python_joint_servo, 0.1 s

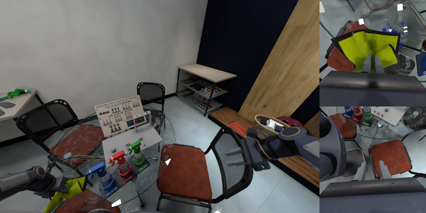R joints 18 -4 -3 109 17 74 -105, 348 -256 305, 13 57 -81, 98 -21 1, 35. L joints 106 28 44 107 -33 36 -24, 205 560 44, 12 -5 -99, 36 -93 9, 8. Torso joints 478. Base. Camera 58 12 760, 81 11 -57, 13 -99 0
right.servo_j([0.311, -0.072, -0.057, 1.902, 0.301, 1.295, -1.830])
right.gripper.move(0.035)
left.servo_j([1.843, 0.497, 0.764, 1.869, -0.575, 0.633, -0.424])
left.gripper.move(0.008)
torso.move(0.478)
base.move(0.000, 0.000, 0.000)

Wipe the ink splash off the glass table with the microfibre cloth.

left.servo_j([1.833, 0.511, 0.752, 1.867, -0.588, 0.624, -0.419])
left.gripper.move(0.004)
